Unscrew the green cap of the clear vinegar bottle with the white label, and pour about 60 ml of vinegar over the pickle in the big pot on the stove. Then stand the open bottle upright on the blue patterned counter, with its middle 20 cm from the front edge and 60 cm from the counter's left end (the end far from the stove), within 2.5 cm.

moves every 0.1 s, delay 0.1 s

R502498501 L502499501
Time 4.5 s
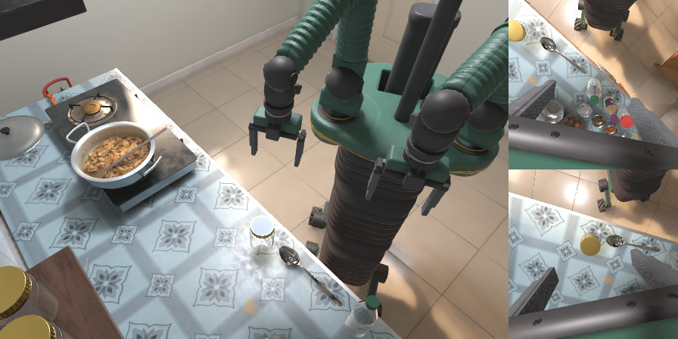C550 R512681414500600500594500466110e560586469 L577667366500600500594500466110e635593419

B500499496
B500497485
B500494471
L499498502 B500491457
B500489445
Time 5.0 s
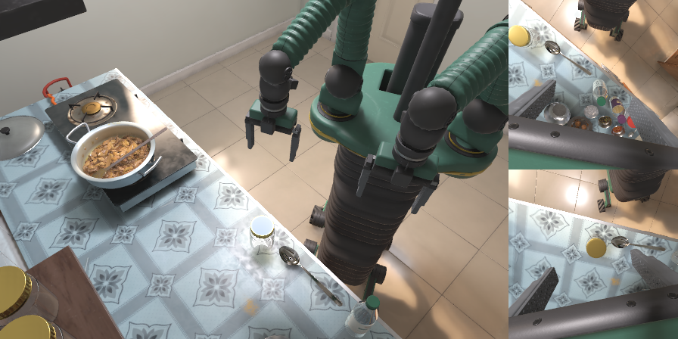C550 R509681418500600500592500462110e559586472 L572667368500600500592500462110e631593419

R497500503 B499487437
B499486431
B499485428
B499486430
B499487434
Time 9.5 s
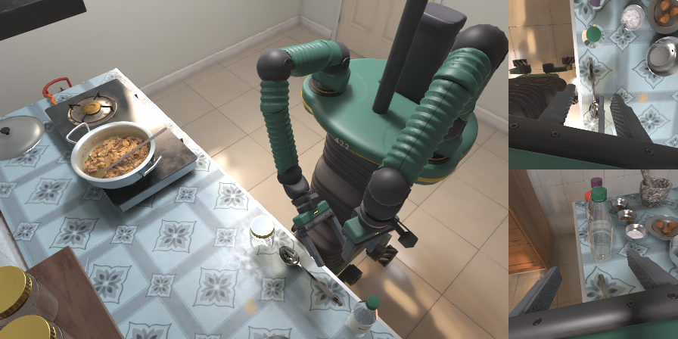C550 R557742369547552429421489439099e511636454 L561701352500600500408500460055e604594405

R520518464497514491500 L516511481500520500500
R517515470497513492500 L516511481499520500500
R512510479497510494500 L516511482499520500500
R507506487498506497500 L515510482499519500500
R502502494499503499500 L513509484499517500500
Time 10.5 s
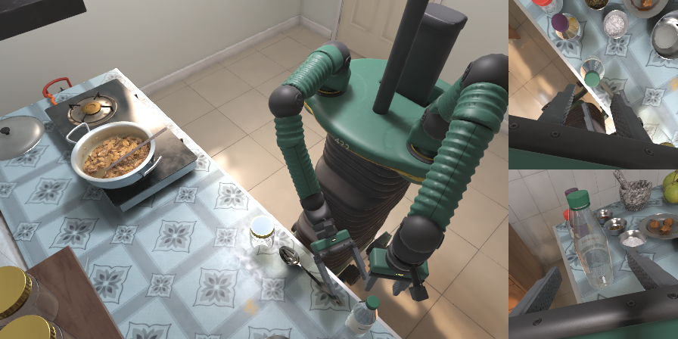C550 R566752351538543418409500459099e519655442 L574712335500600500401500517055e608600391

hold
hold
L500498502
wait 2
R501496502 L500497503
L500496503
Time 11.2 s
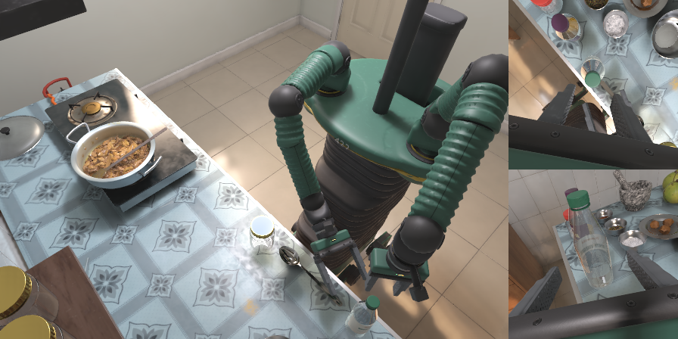C550 R566752351537543418409500459099e519655442 L574712335500600501401500517055e608600391

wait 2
R500498502
hold
R500498501
R502500498 L500502502
R504502494 L500507502
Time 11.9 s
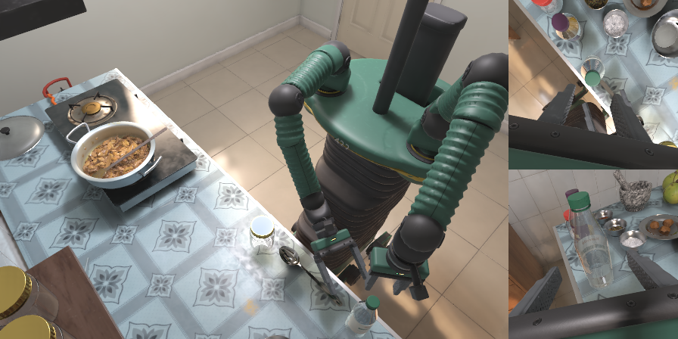C550 R566751352537543418409500459099e519655442 L574711335500600501401500517055e608600392

R506506488 L501514501
R509510481 L500521500
R512512475 L500527500
R513514472 L500530500
R513514472 L501529501
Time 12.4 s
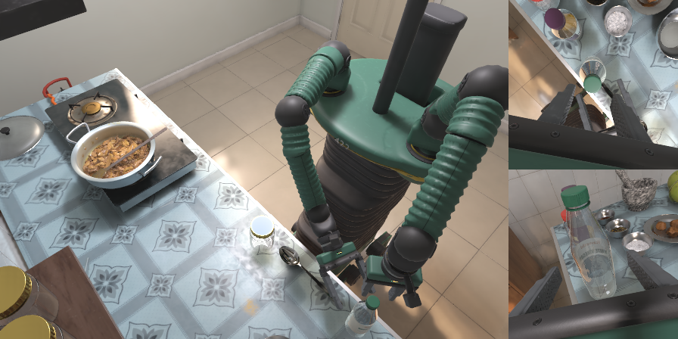C550 R571756342538542418409500458099e523662438 L574722335500600501401500517055e606604387

R512513474 L500525502
R510509479 L500519502
R507506485 L500514502
R504503491 L500508502
R503501496 L500504502
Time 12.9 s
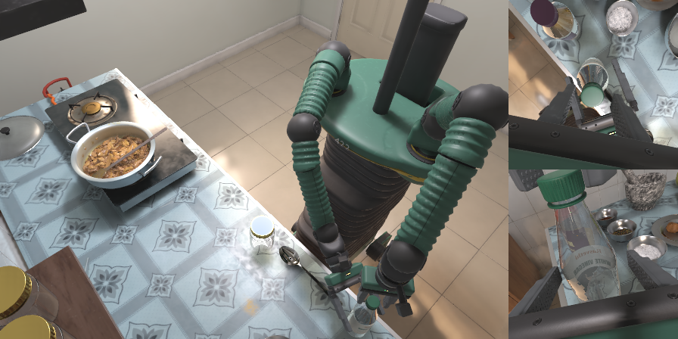C550 R576762330538542418409500458099e532674435 L574734335500600501401500517055e603609382

R502500499
hold
hold
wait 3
L500498500
hold
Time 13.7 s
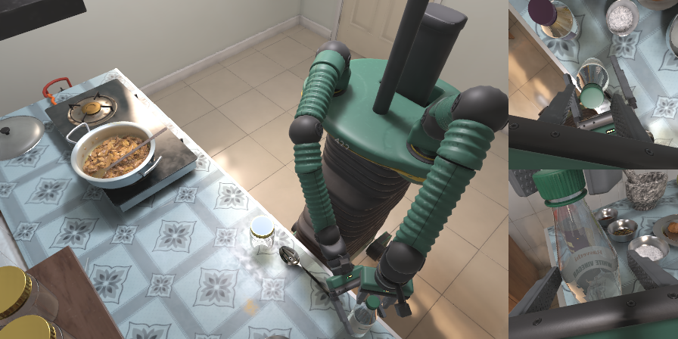C550 R577763329537542418409500459099e534676435 L574735335500600501401500517055e603610381

hold
hold
R500498501500500500496 L501499502500500500496
hold
R500498502500500500496 L500498502499500500496
hold
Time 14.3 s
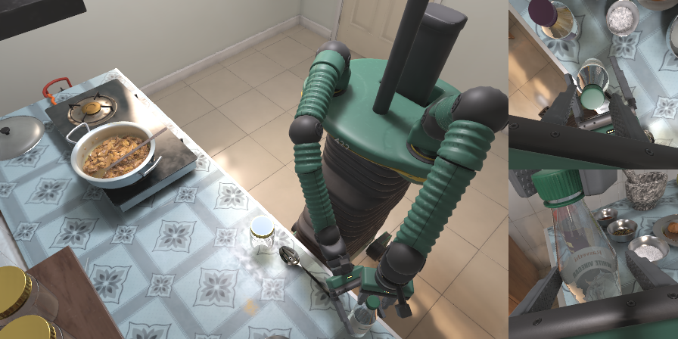C550 R577763329537543418409500459095e534676435 L574735335500600501401500517051e603610381

R500497502499500500496 L500498501500500500496
hold
R500498501500500500496 L500499501500500500496
hold
R501498502500500500496 L500498502500500500496
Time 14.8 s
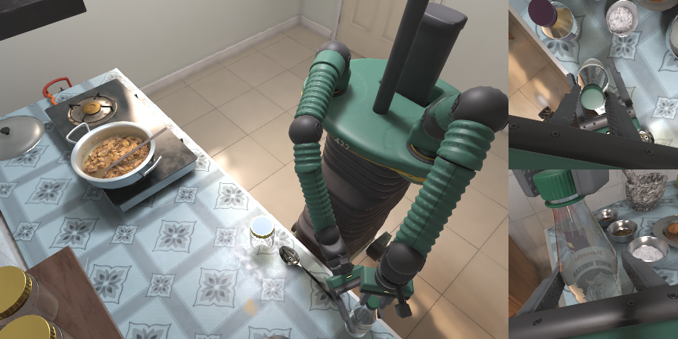C550 R577763329537542417409500459083e533676435 L574735335500600500401500517039e603610381

R501498502
R500498502500500500496 L500498501500500500496
hold
R500498501500500500496 L500498502500500500496
hold
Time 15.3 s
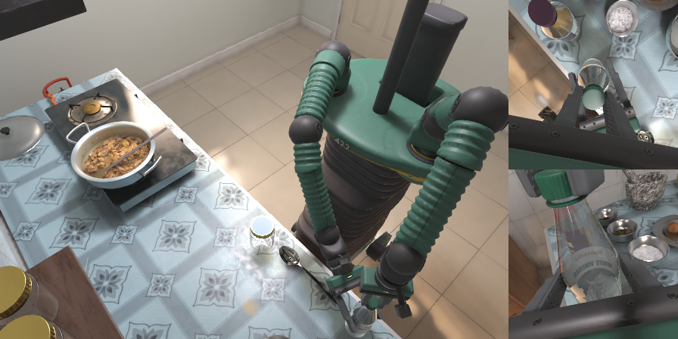C550 R577763329537543418409500459075e533676435 L574735335500600501401500517032e603610381

R501498502500500500496 L500498502499500500496
hold
R500498502499500500496
hold
R500498501500500500496
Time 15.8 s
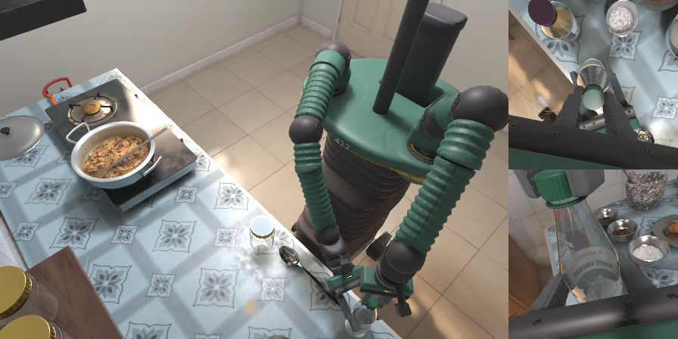C550 R577763329537543418409500459065e533676435 L574735335500600500401500517032e603610381

L500498501500500500500
R500498501500500500496 L501498501
hold
R500498502500500500496
R500498502500500500505
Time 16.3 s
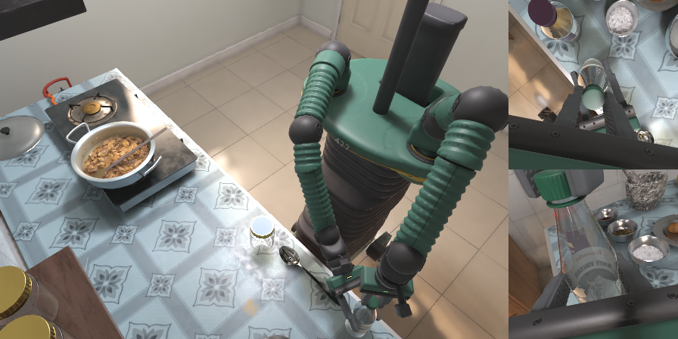C550 R577763329538543418409500459062e533676435 L574735335500600500401500517032e603610381

hold
L500498501500500500490
L500498501500498500500
L500498502500496500500
L500498502499487499500e492501503
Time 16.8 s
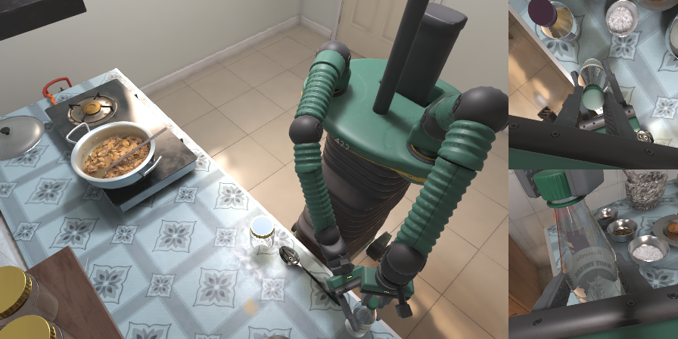C550 R577763329538543418409500458060e533676435 L574735335499600501401499516032e603610381

L500498502499477499500
L500498501500464500500
L500498501500454500500
L501498501500448500500
R500498501499501500500 L500498502500446499500e482502508
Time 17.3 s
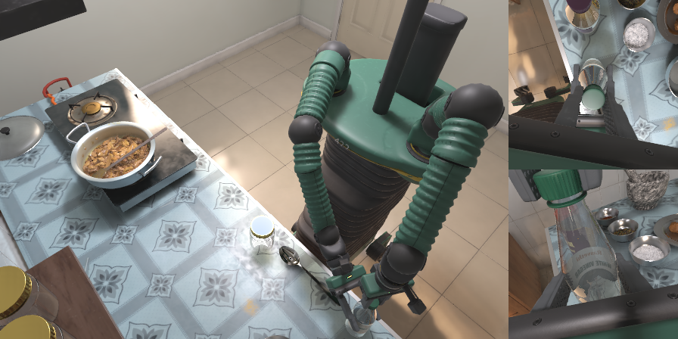C550 R577763329538543418409500458060e533676435 L574735335499600500403500477031e600610383

L500498502500446499500
L500497502500446499500
L501497502500445500500
L501497502501445500500
L501497502501445500500e482506507
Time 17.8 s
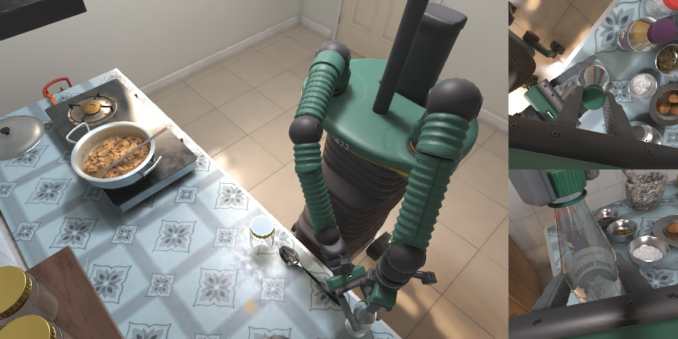C550 R577763329537542417409500459060e534676435 L574735335499600499464499407031e592610387

L500497502501445499500
L500497503501446499500
L500497503501446500500
L501497503501445500500
L501497503501445500500
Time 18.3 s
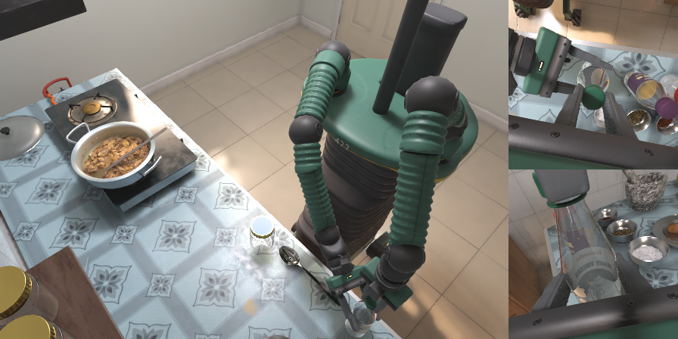C550 R577763329537542417409500459060e534676435 L574735334500600499558499419031e584612392

L500497503501445500500e483510507
L500497503501445500500
L500497503501445500500
L500497503500445500500
L500497503500445501500
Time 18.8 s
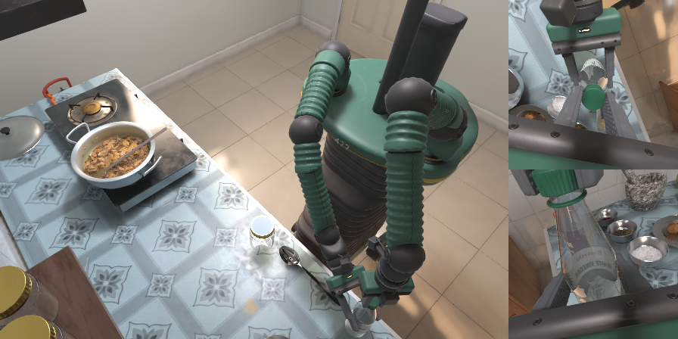C550 R576763329537542417409500459060e534676435 L574735334501600500599499515031e576616396

R501498502 L500497503500446501500e485513506
L500497502501446501500
L500497502500445500500
L500497502500445500500
L500497502500445501500
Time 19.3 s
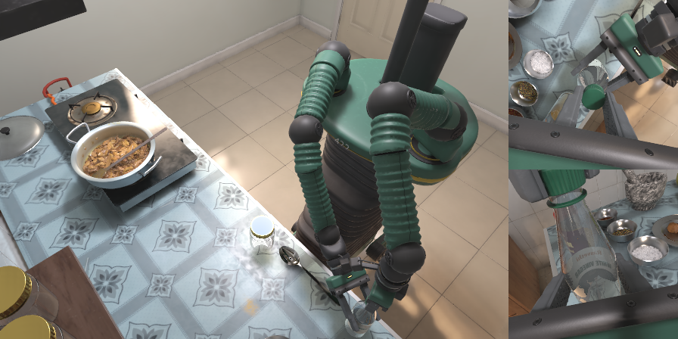C550 R576763329537542418409500459060e534676435 L574735335501600500542500591031e569622400

L500497502500445501500e488514505
L500498502500446500500
L500498502500451499500
L500497501500458500500
L500497501499469500500
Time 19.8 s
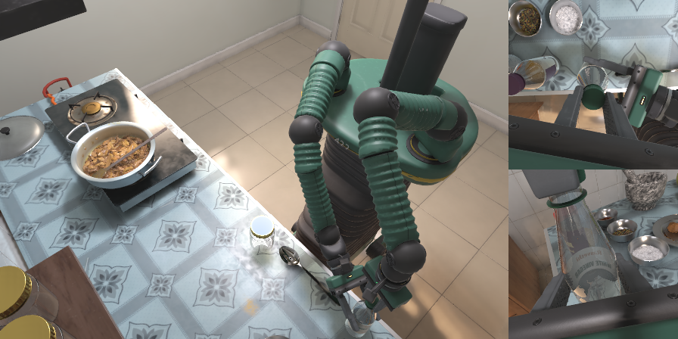C550 R577763329537542418409500459060e534676435 L574734335500600501449499586031e563628403

L501496501499479500500
L501496502500489500500
hold
hold
L500498501
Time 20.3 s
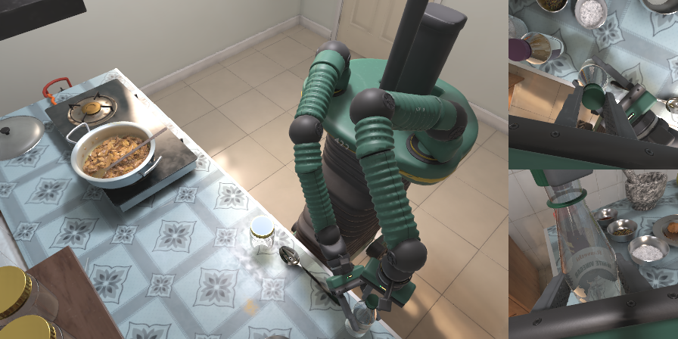C550 R577763329537543418409500459060e534676435 L574733335500600500423499564031e562629404

hold
hold
L500494502
L500488502
L500480502
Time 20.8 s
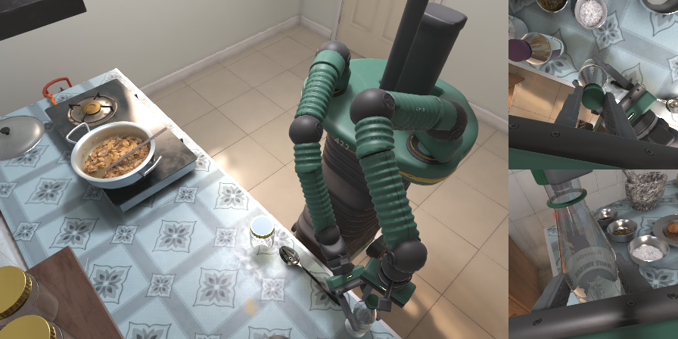C550 R577763329537543418409500459060e534676435 L574733335500600500423499564031e562628404

L501473501e502492506
L501466501e503490508
L500462501
L500464502
R500498502500500500505 L500468502
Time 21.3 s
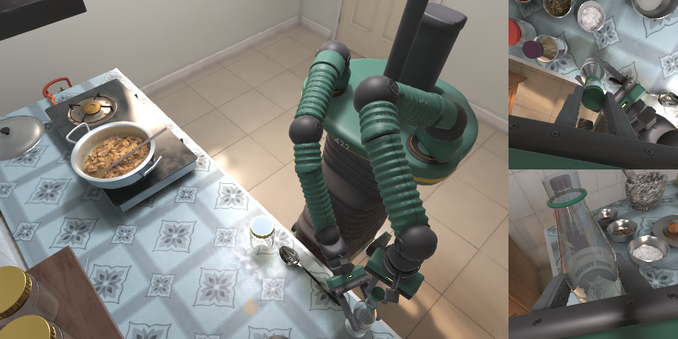C550 R577763329537542417409500459060e534676435 L574720335499600500423500564031e564622408

L500476501
L500485501
L500492501
hold
hold
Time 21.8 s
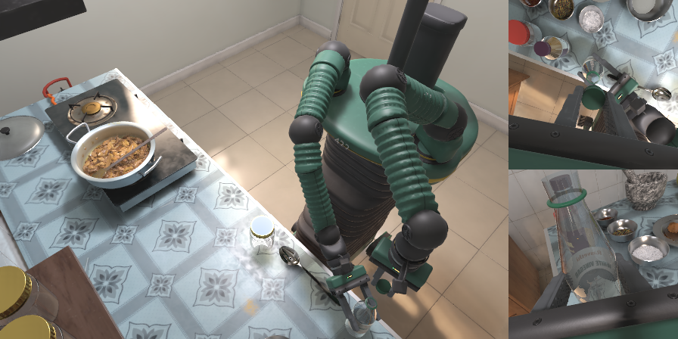C550 R577763329537543418409500459060e534676435 L574708335500600500423500564031e567618410

hold
R500495501
R500491501
R500484501
R501480502
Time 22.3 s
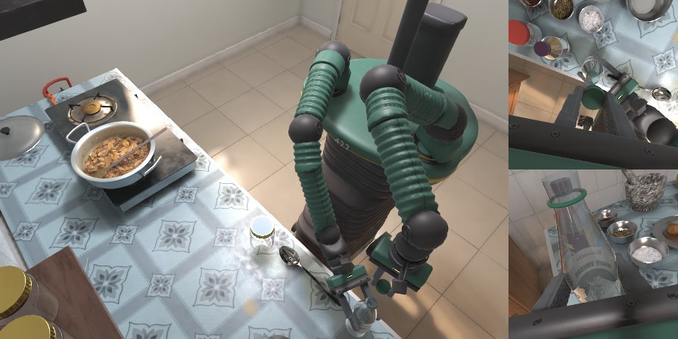C550 R577762329537543418409500459060e533675435 L574708335500600501423499564031e567618410

R501477502
R500478502
R500482502
R500488501
R500493501
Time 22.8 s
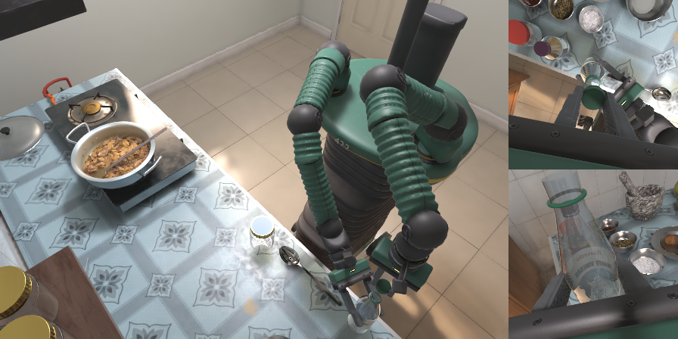C550 R577753329537543418409500459060e532666434 L574708335500600500423499564031e567618410

hold
hold
R497494506 L501498502500501500500
R493491511 L501498502500504500500
R487485518 L500498502500507500500
